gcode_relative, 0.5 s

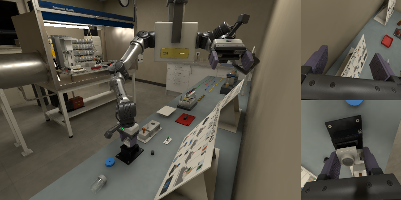R 625 -273 936, -8 -1 -100, -56 -83 5, 51. L 704 99 1325, 85 -8 -51, -9 -100 0, 94. Base. Camera 1186 -161 1394, -92 -1 -39, -2 100 1

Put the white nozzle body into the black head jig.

T1 G91 G1 X-2.3 Y-0.1 Z-10.0 A-0.4 B0.1 C0.1 S41.4
